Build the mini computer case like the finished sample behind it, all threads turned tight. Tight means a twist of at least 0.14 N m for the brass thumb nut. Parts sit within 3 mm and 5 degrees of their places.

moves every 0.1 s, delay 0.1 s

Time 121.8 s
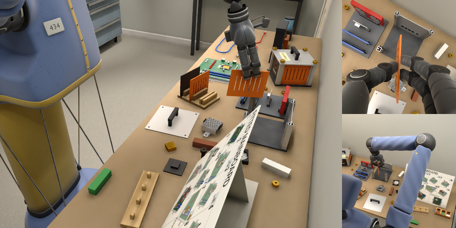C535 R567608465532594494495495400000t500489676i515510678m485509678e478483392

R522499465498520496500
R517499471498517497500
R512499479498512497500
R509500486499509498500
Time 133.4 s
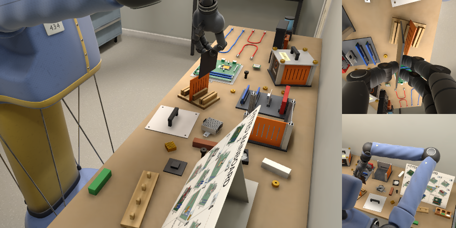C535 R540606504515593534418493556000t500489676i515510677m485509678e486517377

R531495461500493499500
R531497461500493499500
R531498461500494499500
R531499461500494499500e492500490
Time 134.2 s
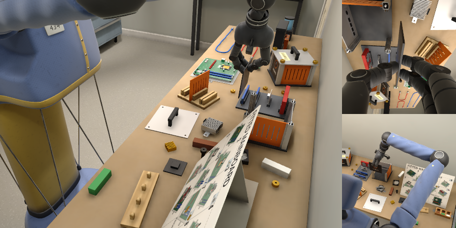C535 R567606471509592537408494539000t500489676i515510677m485509678e478517365

R511506487500498499500
R506507493
R501507499
R499505502499500500500
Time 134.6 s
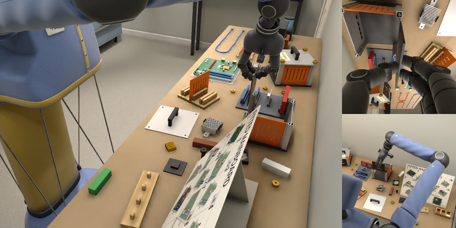C535 R571609466509592538407494536000t500489676i515510677m485509678e478519364

R499502502
hold
R499499501
hold
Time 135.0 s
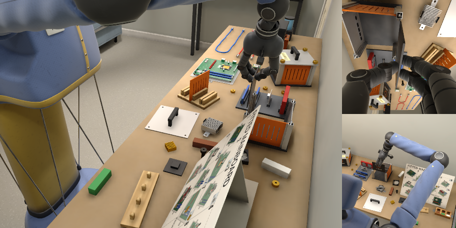C535 R571610466509592537407494536000t500489676i515510677m485509678e478519364

hold
R499502500503499498500
R499505499505498497500
R499507497504498498500
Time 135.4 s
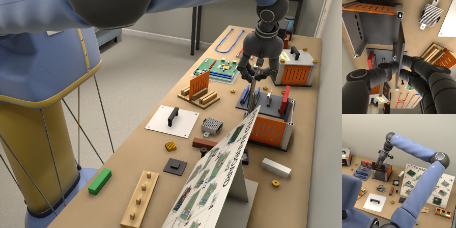C535 R571611466510591540406495535000t500489676i515510677m485509678e478521363

R500506499502499499500
R499507502
R499506502
R499503500
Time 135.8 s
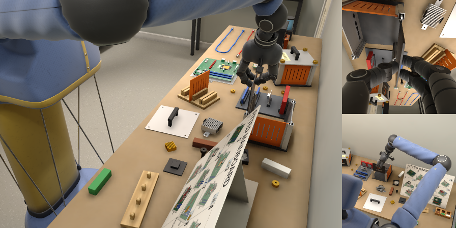C535 R571614465510590542406495533000t500489676i515510677m485509678e476525360

R498502498
R499505500499500501500
R501509503497500501500
R502517506496500501500
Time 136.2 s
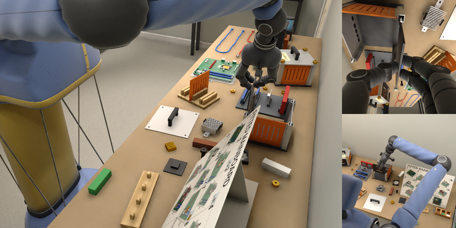C535 R570617464509590542406494533000t500489676i515510677m485509678e476526360

R501525506497500501500
R500532503e508515505
R499536501499500500500
R499532501
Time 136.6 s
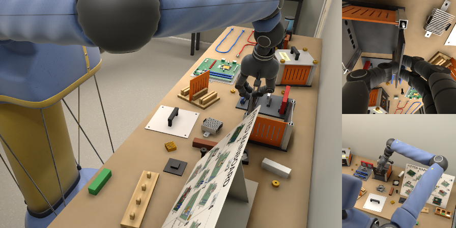C535 R571629466508592539406494533000t500489676i515510677m485509678e480529363

R499525501
R499517501
R499511501
hold
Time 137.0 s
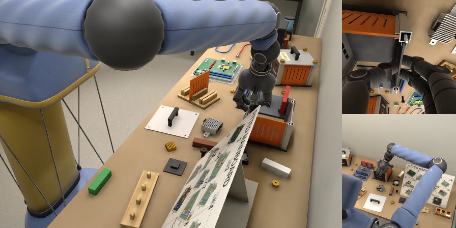C535 R571639466508592538406495533000t500489676i515510677m485509678e482536363

hold
hold
R500501501t500508497i500494498m500493498
Rt500503499i500498499m500498499
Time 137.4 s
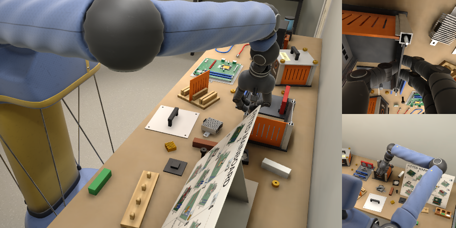C535 R571640466509592538406495533000t500489676i515510677m485509678e482537363

Rt500499500i500501500m500501500
R499501502t500498500i500502500m500502500
Rt500497500i500503500m500503500
Rt500496500i500504500m500504500
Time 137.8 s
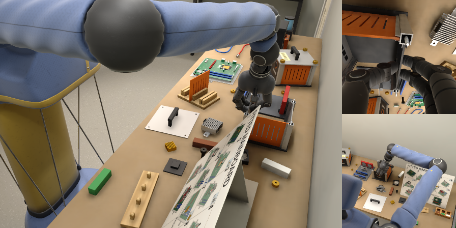C535 R571640466508592538406495533002t500487676i515512677m485511678e482537363

Rt500494500i500506500m500507500
hold
hold
Rt500498500
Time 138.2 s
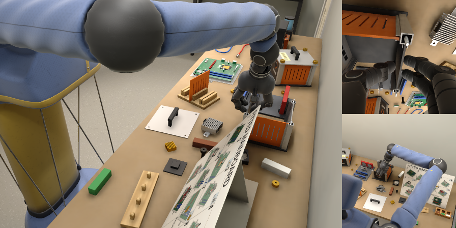C535 R571640466508592538406495533014t500481676i515518677m485517678e482537363

R499498501
R499494501
R500488501
R500480502
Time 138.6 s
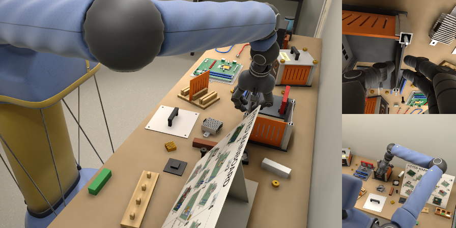C535 R571639466509592538406495533016t500480676i515518677m485518678e482537363

R499475503
R494480507498502498500
R489489513495504496500
R484494521493506493500e502488506
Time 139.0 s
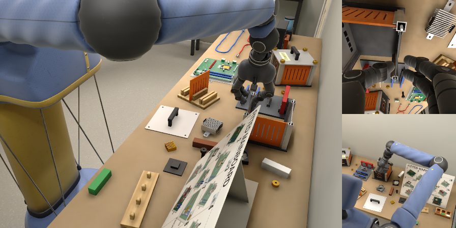C535 R570631467511592536407497535016t500480676i515518677m485518678e481532363

R480494529491507491500
R474494536491509490500
R470495541492510490500
R468494543495510492500e516486529
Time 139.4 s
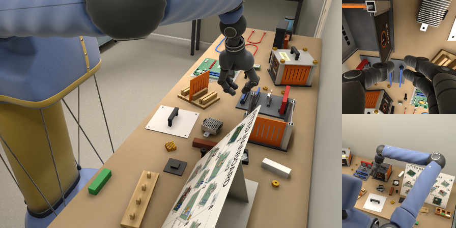C535 R561629479527593523412514546016t500480676i515518677m485518678e483526367

R469495543498510495500e516488529
R469498542502509500500e515497525
R470499541506507505500e513506519
R470500541508506508500e511512512
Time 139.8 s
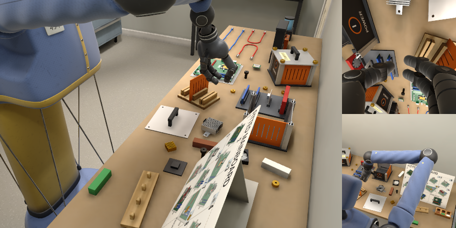C535 R548628497534592518420519557016t500480676i515518677m485518678e489521380

R471501539509506509500e510516509
R474503535509505509500e508518506
R479502530508504509500e506518502
R484503523506502507500e504515500
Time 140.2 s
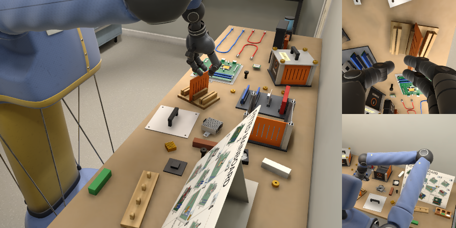C535 R536629512525593527424501565016t500480676i515518677m485518678e494526385

R489503517505501505500
R494502509
R498501503
R499500501500500500500
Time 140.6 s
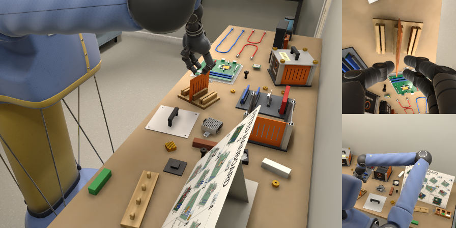C535 R532630518520593532425493566016t500480676i515518677m485518678e496530386

hold
hold
R500508502500501500500
R500516502
R500520501499501500500
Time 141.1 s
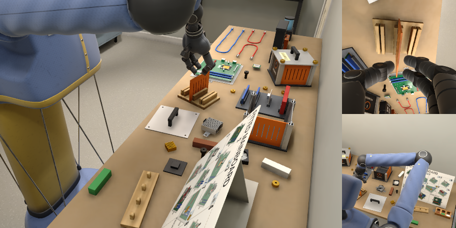C535 R532631518520593532426493567016t500480676i515518677m485518678e496531386

R500517501t500503500i500497500m500496500
R499510501500500500500t500504500m500495500
R499503501t500504500i500496500m500495500
Rt500504500i500496500m500495500
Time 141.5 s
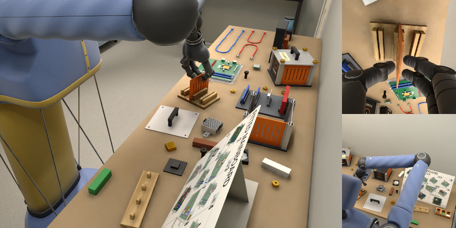C535 R532638518520593531426493567012t500482676i515517678m485516678e497536387

Rt500504500m500495500
Rt500504500i500496500m500495500
Rt500504501i500496501m500495500
Rt500499500m500499499
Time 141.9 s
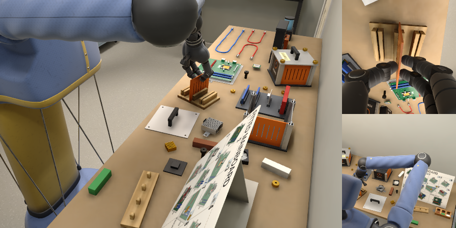C535 R532638518520593531426493567003t500487676i515513678m485510678e497537387

Ri500495500m500500499
Rt500504498i500498499m500496498
Rt500510497i500496498m500493498
Rt500514495i500494497m500490497
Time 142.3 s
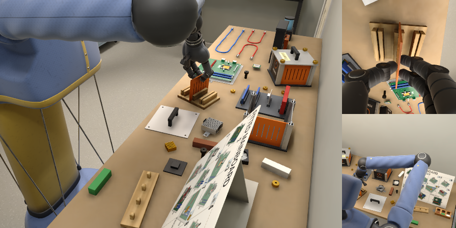C535 R532638518520593531426493567001t500486677i515509678m485509678e497537387

Ri500493496m500490496
R499495501i500492496m500489496
R499489501
R500480502
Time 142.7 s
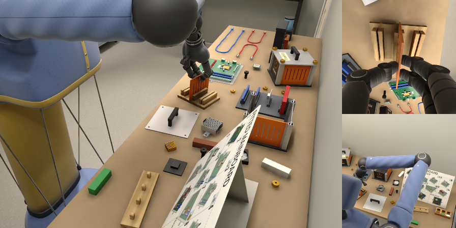C535 R532638518520593531426493567000t500489676i515509678m485509678e497536387

R499472502i500493497
R499463501e494475499
R500460500500501500500e493473500
R505470498499503501500e495480499
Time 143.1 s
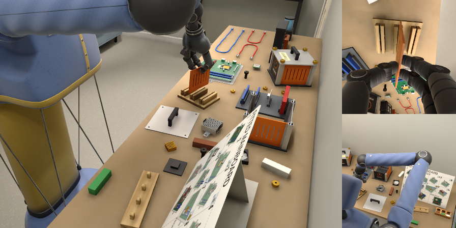C535 R532627518520593531426493567000t500489676i515510678m485508678e495529386

R511484494499506502500e497491499
R519492489499511502500e498494500
R525491484498515502500
R532488480497518502500
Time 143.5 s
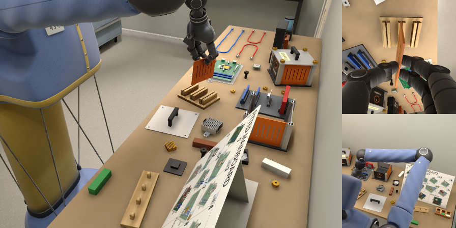C535 R537619515521594529433492574000t500489676i515510678m485508678e494522387

R536488477497521501500
R539487475498523500500
R540488474498524500500e497479508
R541488474498524500500e496470513
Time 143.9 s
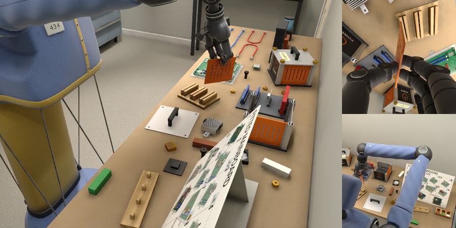C535 R552614505525595519457493590000t500489676i515510678m485508678e493518388

R540488475498523499500e499478514
R539490475498523498500e501488512
R539492474499523497500e500482516
R540494474499524496500e501484516
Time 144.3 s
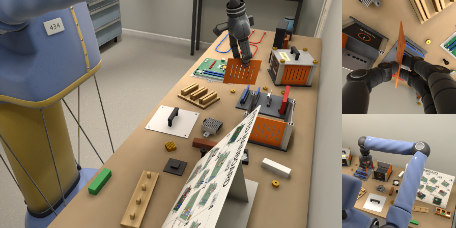C535 R570610493530595507491495599000t500489676i515510678m485508678e493509393

R539493475499523495500e504494514
R534496479499520496500e507503513
R528497482500517496500e506503511
R521497487500512496500m500489495e503496511
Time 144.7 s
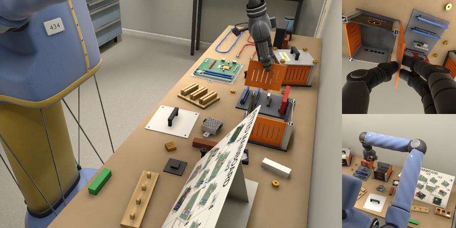C535 R586608481535594496523495597000t500489676i515510678m485508678e494505400

R514498492500508497500e500490512
R507501497500505498500e501494509
R501505500e503502504
R500505501
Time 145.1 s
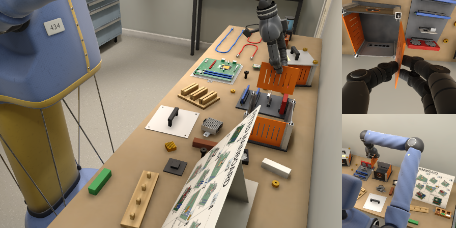C535 R593608477537592492536494593000t500489676i515510678m485508678e494501404

R499504501
R499501501
hold
hold
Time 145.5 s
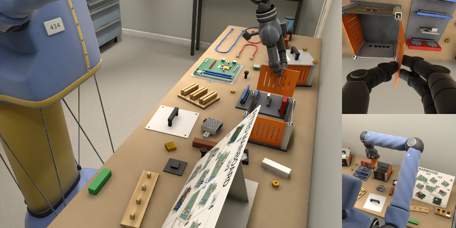C535 R593610477538592492536494593000t500489676i515510678m485508678e494502404

hold
R498501501498497498500
R496504501496495496500
R496506501497496496500
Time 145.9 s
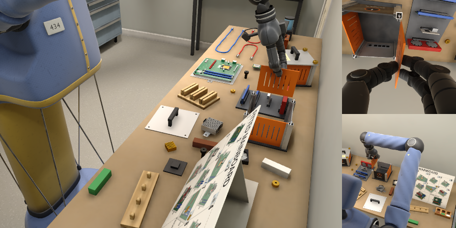C535 R593611477540591491534495594000t500489676i515510678m485508678e494502403

R497506502
R499506501
R499505502
R498504502
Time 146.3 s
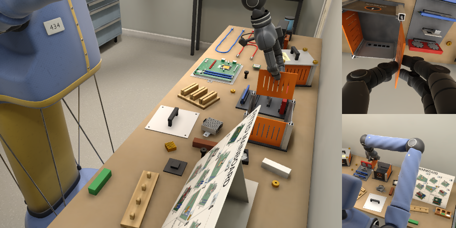C535 R592614477542590490531495595000t500489676i515510678m485508678e494503402

R497502503
R499504501500500502500
R502509500501500503500
R503518500501500503500
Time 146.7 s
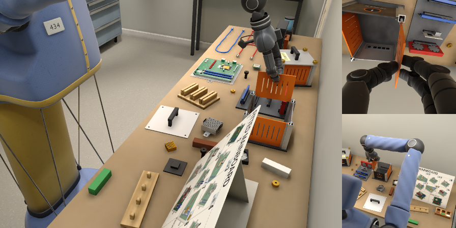C535 R592616477541591491531496595000t500489676i515510678m485508678e495504402

R503525500501500503500i500493497m500488494e507518501
R501533500e508521501
R500535500e509524501
R499531502e508522501
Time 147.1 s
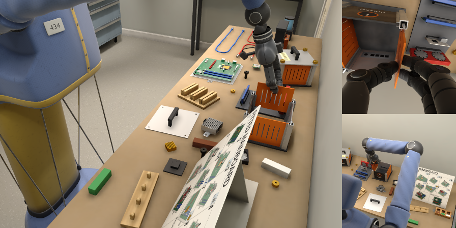C535 R593629476537592492531496595000t500489676i515510678m485508678e497511403

R499525502e506518501
R499517501
R499511501
R499504501
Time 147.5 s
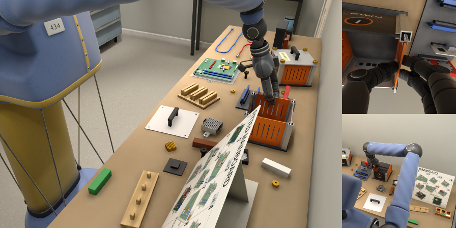C535 R593639476537592492531496595000t500489676i515510678m485508678e500518403

hold
hold
hold
R500500502t500508497i500495498m500491496
Rt500503499i500498499m500497499
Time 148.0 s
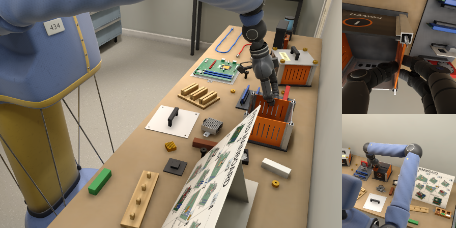C535 R593640476538592492531495595000t500489676i515510678m485508678e500519403

Rt500499500i500501500m500501500
Rt500498500i500502500m500502500
Rt500497500i500503500m500503500
Rt500496500i500504500m500504500
Rt500493500i500506500m500508500
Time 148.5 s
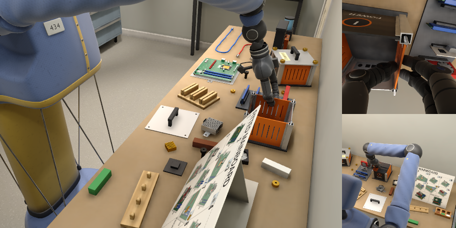C535 R593640476538592492531496595003t500486677i515512678m485510678e500519403

Rt500495500
hold
hold
R499498501
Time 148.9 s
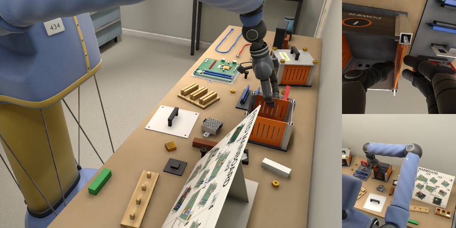C535 R593640476538592492531495595016t500480677i515518678m485518678e500519403

R499494501
R499488501
R500480501
R498475501
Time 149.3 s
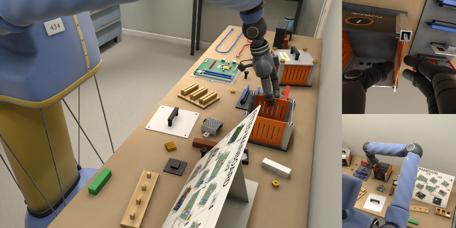C535 R593637476538592492531495595016t500480677i515518678m485518678e500518403

R492476501500496500500e493485494
R484481501500492500500t500499500i500501500m500501500
R475484501500488500500
R466489501499484500500t500499500i500502500m500502500
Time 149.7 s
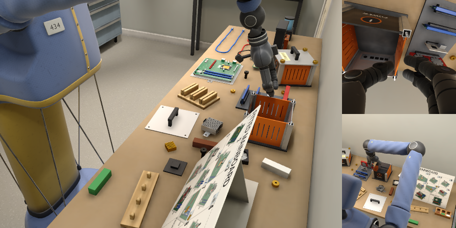C535 R589628476539592495524495597017t500480677i515519678m485519678e496511400

R457493501497479499500e480489468
R449498501496475498500t500499500m500502500e478489467
R446503502494474497500i500501500e480491471
R446507502492474498500t500498500i500501500e484494477
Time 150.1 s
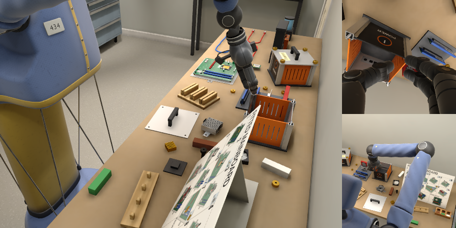C535 R570626476541591503492500600019t500479677i515520678m485520678e488506387

R445511502491474499500i500501500m500501500e487494484
R446513502490475500500t500498500i500502500m500502500e489493487
R447513502491475501500m500501500e491496489
R447514502492475504500t500499500i500502500m500502500e491499488
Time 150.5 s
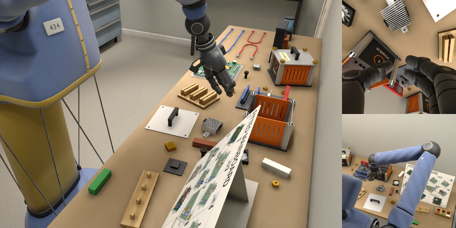C535 R547630476542590507457513589023t500477677i515522678m485522678e482501380

R448514501494474506500t500499500m500501500e490504483
R449514501496474508500t500498500m500502500e489509478
R450515501500474510500i500501500m500501500e486515470
R453516500503474512500t500499500e483519465
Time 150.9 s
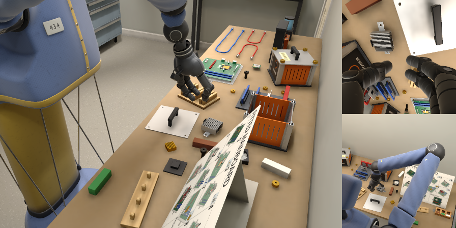C535 R525637477531594514426515565026t500475677i515523678m485524678e478501374

R460515500505477511500
R467514501506481509500i500501500m500501500
R476513501505486507500
R484510501504490504500
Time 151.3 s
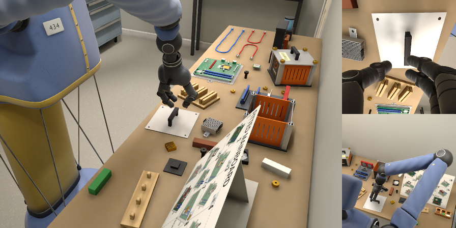C535 R508643476512596527408500540027t500474677i515524678m485524678e472509362

R491507501503495503500
R497503501
hold
hold
